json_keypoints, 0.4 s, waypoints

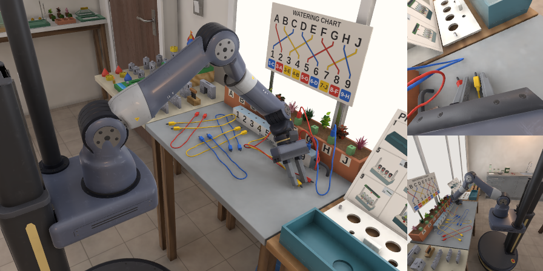R 575 -243 836, -9 -67 -74, -99 14 0, 26. Base. Camera -159 -787 1532, 48 70 -53, 83 -55 1
{"arm": {"points": [586.1, -163.5, 925.4, 597.6, -246.4, 836.4, 552.3, -240.2, 836.5]}, "base": [0.0, 0.0, 0.000]}

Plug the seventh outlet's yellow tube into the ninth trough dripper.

{"arm": {"points": [584.9, -154.8, 923.1, 596.5, -237.7, 834.0, 551.1, -231.5, 834.1]}, "base": [0.0, -0.1, 0.000]}
